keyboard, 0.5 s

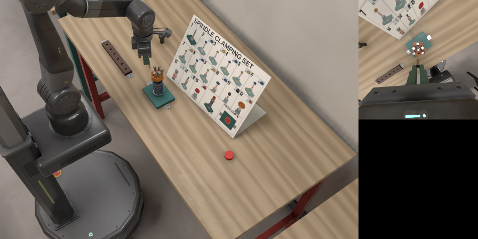R -129 1177 1047, 0 100 0, 7 0 -100, 7. Base. Camera 2249, 0 83 55, 100 0 0

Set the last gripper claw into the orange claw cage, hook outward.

> d11 f33 s5 x7
